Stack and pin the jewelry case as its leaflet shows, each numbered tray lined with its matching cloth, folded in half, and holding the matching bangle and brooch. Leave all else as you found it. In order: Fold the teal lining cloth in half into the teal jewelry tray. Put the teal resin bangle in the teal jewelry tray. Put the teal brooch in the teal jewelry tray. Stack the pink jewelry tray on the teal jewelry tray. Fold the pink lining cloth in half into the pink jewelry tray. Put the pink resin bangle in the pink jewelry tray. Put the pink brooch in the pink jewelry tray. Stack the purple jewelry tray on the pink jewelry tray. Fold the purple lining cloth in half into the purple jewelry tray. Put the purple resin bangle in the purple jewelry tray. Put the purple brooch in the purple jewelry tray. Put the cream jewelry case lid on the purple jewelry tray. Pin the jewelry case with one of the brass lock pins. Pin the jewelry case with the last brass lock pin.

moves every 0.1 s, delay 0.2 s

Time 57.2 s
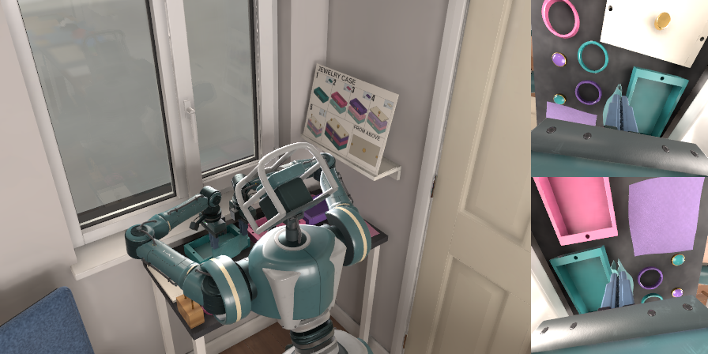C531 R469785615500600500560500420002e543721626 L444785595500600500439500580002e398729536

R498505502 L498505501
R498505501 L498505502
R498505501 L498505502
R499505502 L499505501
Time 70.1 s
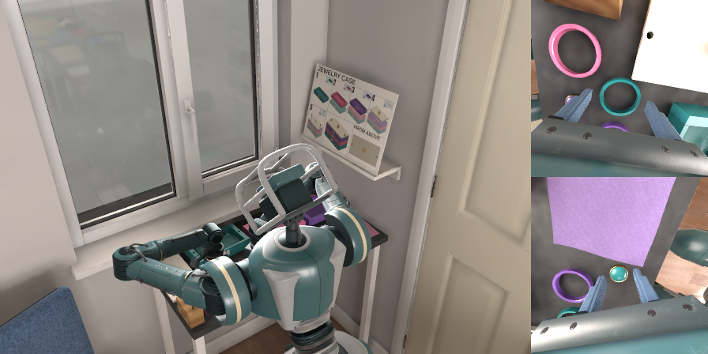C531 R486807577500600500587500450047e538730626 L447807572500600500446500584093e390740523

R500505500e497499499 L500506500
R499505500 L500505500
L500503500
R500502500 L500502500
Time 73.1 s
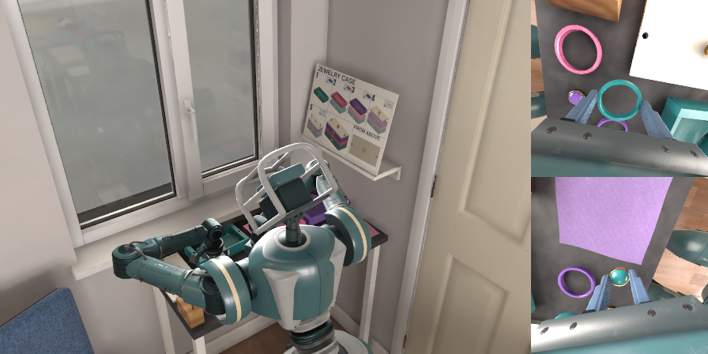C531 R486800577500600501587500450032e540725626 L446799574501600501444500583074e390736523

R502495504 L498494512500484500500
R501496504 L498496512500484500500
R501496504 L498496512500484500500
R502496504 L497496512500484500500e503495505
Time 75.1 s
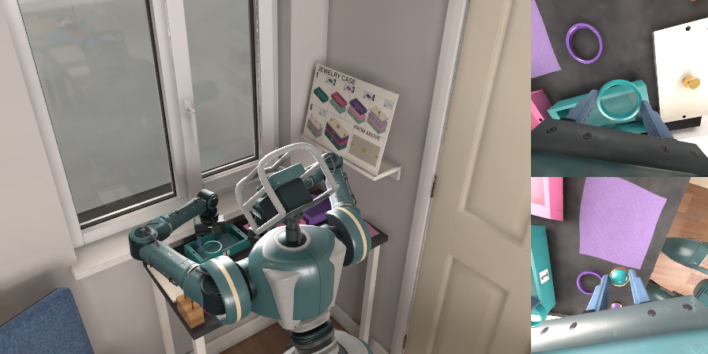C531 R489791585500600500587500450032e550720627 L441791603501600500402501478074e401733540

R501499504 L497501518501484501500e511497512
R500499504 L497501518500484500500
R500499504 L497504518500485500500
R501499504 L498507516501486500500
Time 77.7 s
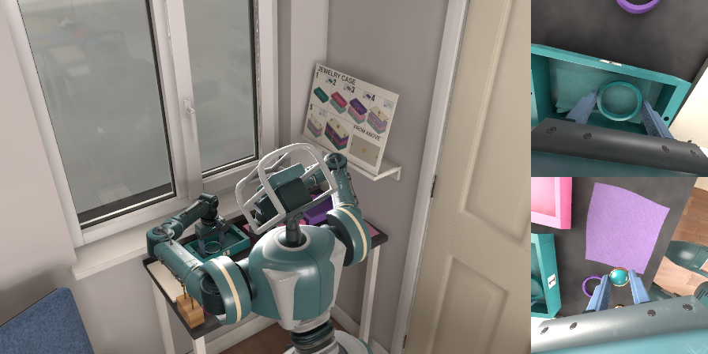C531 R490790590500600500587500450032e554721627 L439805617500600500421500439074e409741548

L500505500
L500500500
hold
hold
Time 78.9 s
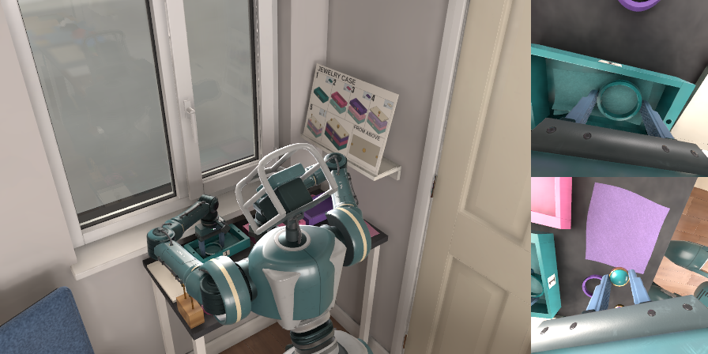C531 R490790589500600500587500450032e554721627 L439807617500600500421500439076e409741548

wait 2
L500498500
R499500501 L500495499
R499500502 L500485499
R498500504 L500476499
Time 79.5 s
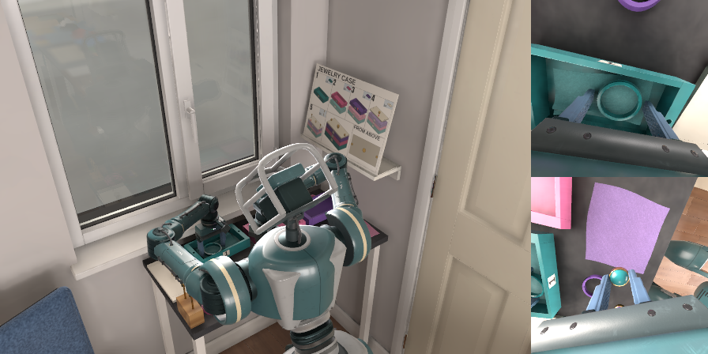C531 R490790590500600500587500450032e553721627 L439806617500600500421500439085e409741548

R496500506500501500500 L499472498500501500500
R494500508500502500500 L497473495500503500495
R490500513500503500500 L493477488500508500500
R486500518500505500500 L490482481500512500496
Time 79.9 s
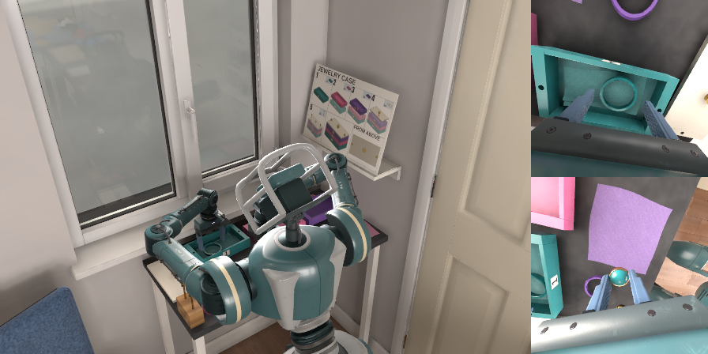C531 R488790592500600500586500449032e553721627 L438796616500600500420500440085e408736547

R483500521500507500500 L487486476500514500500
R482500522500508500500 L486487475499515500496e481491477
R482500523500508500500 L486487474499516500500e483490478
R482500523500508500500 L487488474499516500495
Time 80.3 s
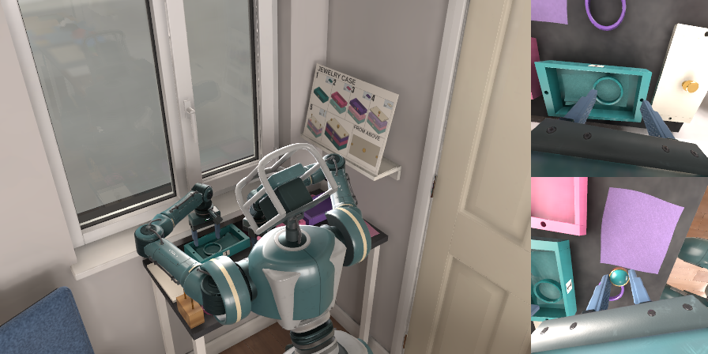C531 R483790598500600500582500443032e552722627 L435789609500600501412500453077e402733541

R482500521500507500500 L488489476500516500500
R481501520501506501500 L490491479500516500495
R480502520501505501500 L492493481499516500500
R480502519500505500500 L494495483499516500495
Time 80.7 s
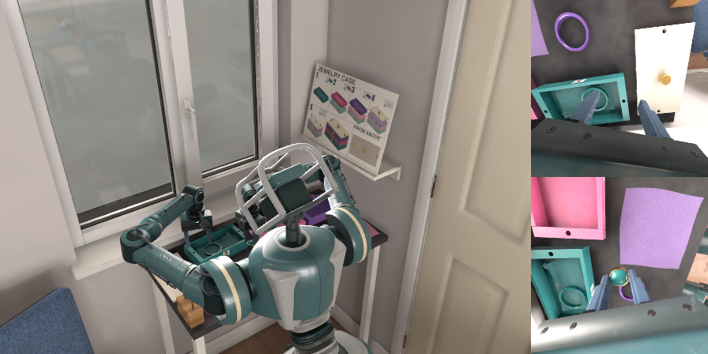C531 R474790609501600500574499433032e546723627 L428783597500600501402500478064e393730529

R480502518500505500500 L495496485500516500500
R480502518500505500500 L495496485500516500495
R480502519500505500500 L495495485499515500500
R479503519500504500500 L495495485499515500495
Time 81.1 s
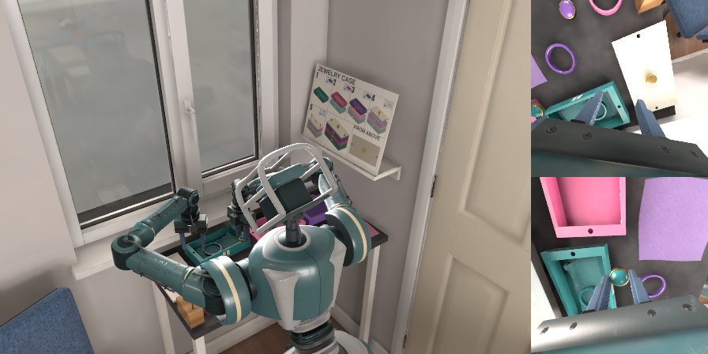C531 R467791617500600500570500428032e541725626 L426781591500600501400500500058e391730524

R479503518500504501500 L495496485500516500500
R480503517501505501500 L495496485500516500496e495496486
R484507515501504500500 L496496486499516500500
R488513512500503500500 L497497488499516500497
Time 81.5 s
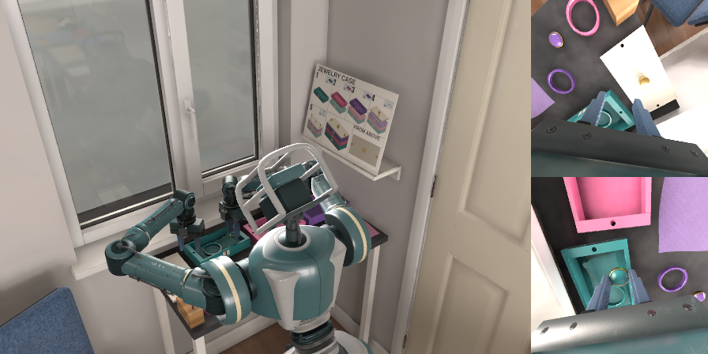C531 R458792625500600499565499424032e532727624 L424779584500600500403500523048e388730518

R493520506 L498499492500515500500
R497522502 L499500494500513500500
R500516501 L499500497500509500500
R500508500 L499500499500504500500
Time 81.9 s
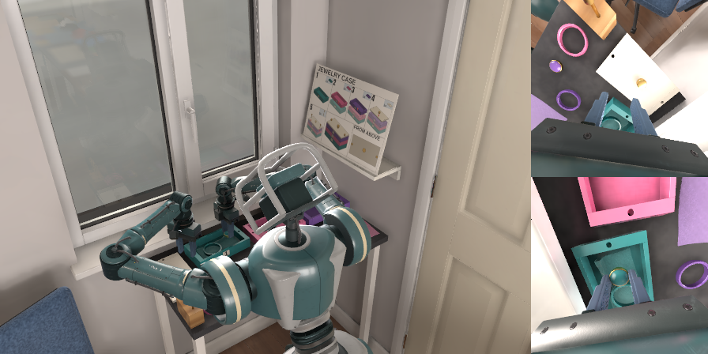C531 R452798630500600500561500421032e526731623 L422778579500600500411499546041e386729513

hold
hold
R500500500
hold
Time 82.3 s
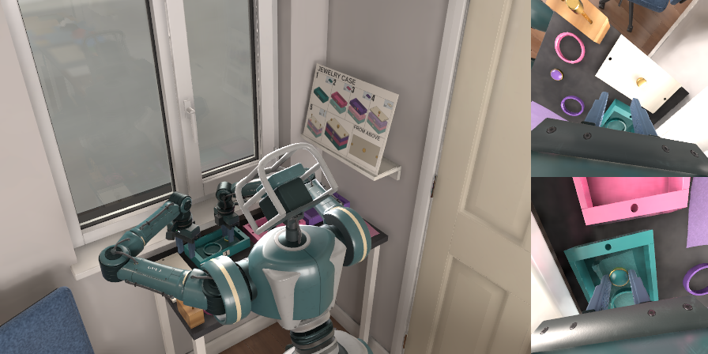C531 R452802630500600500561500421032e526733623 L422778578500600500415499553041e386729512

hold
R500502500
R501504500
R501505500
R500505500
R500505500
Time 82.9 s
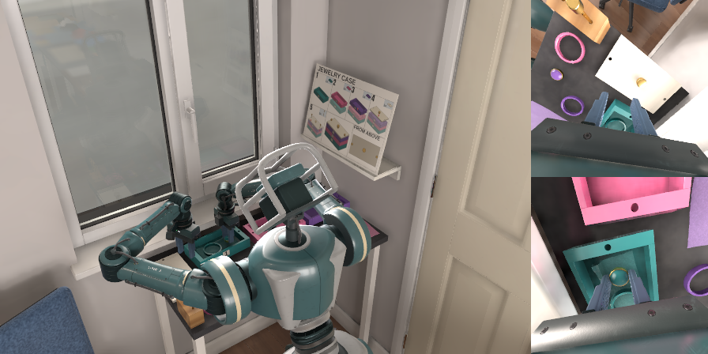C531 R452803630500600500561500421032e526734623 L422778578500600500415499553041e386729512

R500505500
R500505500
R500505501
R500505500
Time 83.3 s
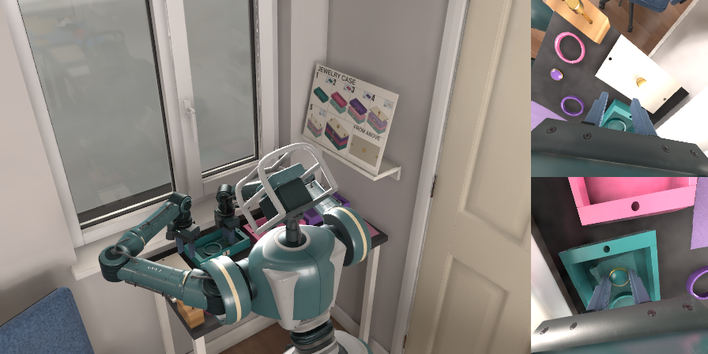C531 R452806630500600500561500421032e526735623 L422778578500600500415499553041e386729512

R500505500
R500500500
hold
hold
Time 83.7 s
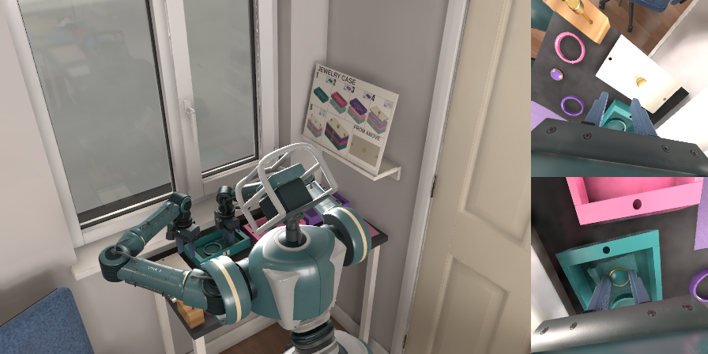C531 R452807630500600500561500421032e526736623 L422778578500600500415499553041e386729512

hold
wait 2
R500500500500500500510
hold
hold
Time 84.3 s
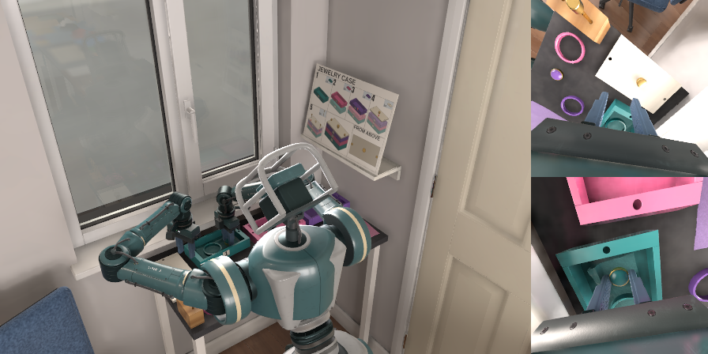C531 R452807630500600500561500421036e526736623 L422778578500600500415499553041e386729512

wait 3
R500499500
R500496500
R501490500
R501483500
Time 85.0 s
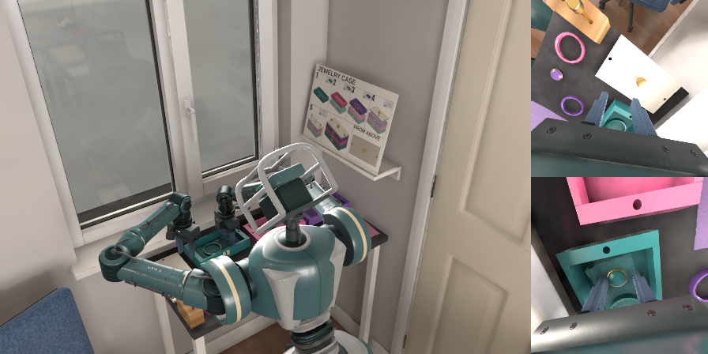C531 R452807630500600500561500421042e526736623 L422778578500600500415499553041e386729512

R500479500
R501478499
R505479498500501500500
R509481498
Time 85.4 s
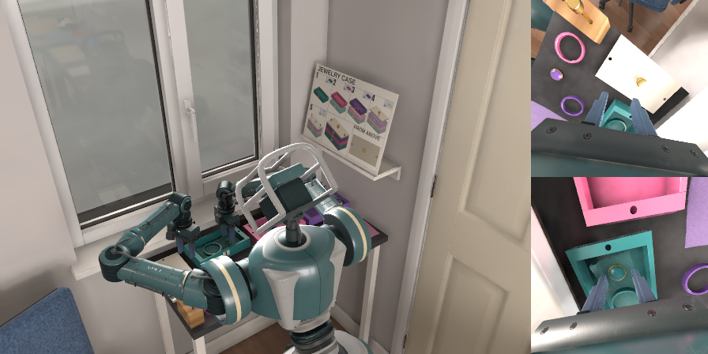C531 R453799630500600500561500421042e527731623 L422778578500600500415499553041e386729512

R511483498
R511485498
R508491498
R504496499
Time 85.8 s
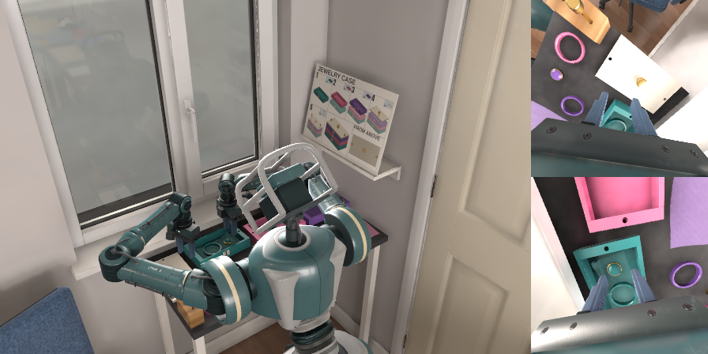C531 R456791629500600500560500420042e532727624 L422778578500600500415499553041e386729512

R501499499
hold
hold
hold
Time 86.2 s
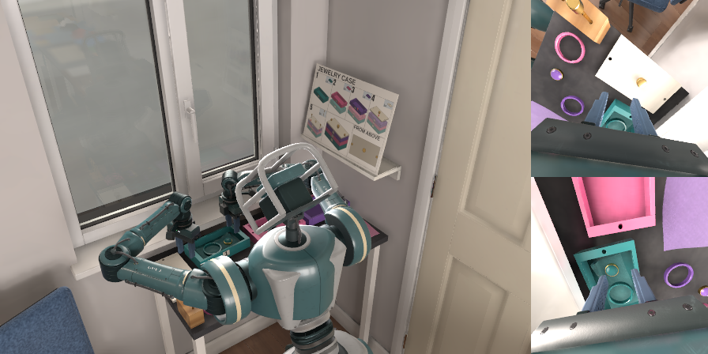C531 R458789628500600500560500420042e533726625 L422778578500600500415499553041e386729512

R502502498499499500500
R506504496498498500500e507509503
R511506494496497500500e512520506
R516507494495497501500e518525507
R521507495495497502500e524530507 Le500501500
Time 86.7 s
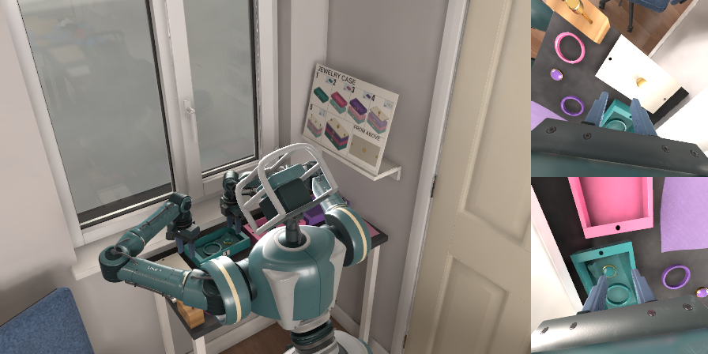C531 R460791627500600497563497422042e536730626 L422778578500600500415499553041e386729512

R526507498496497502500e529537505
R531505503497499502500e532535503
R537505508e536534500
R541504513500502501500e537534497
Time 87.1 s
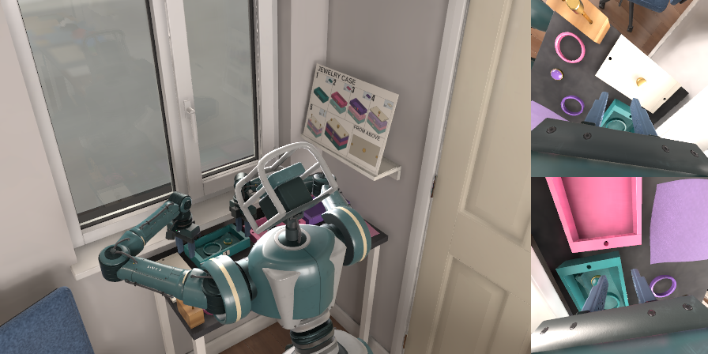C531 R471793626497599490565494425042e548744628 L422778578500600501415499553041e386729512

R544502516502503500500e538532493
R546503517504505499500e537527491
R545501517505505498500e534521490
R542500515505505497500e530516490
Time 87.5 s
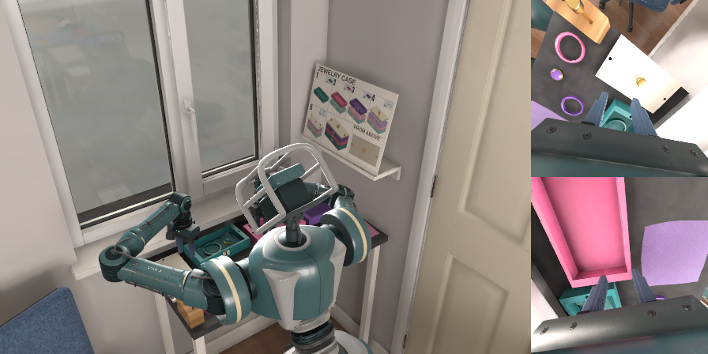C531 R490795632496600493562497422042e565758626 L422778578500600501415499553041e386729512

R535499512504505497500e524511491
R526499509504504498500e517507493
R516499506502502498500e510504496
R507500502501501499500
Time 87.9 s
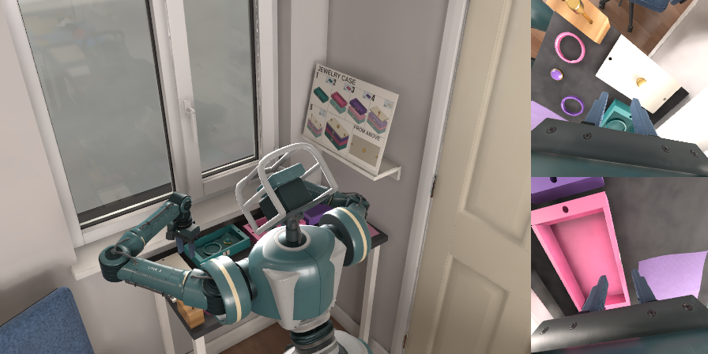C531 R505795637499600499556500417042e576763622 L422778578500600500415499553041e386729512

hold
hold
hold
hold
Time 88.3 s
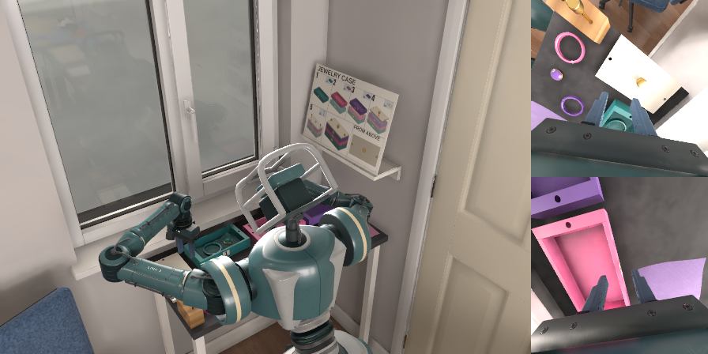C531 R507795638500600500556500417042e577763621 L422778578500600500415499553041e386729512

R500501500
R500503500500500500497e502496501
R500505500e502495501
R499505500e501498500
R499505500e501498500
R500506500e501498500
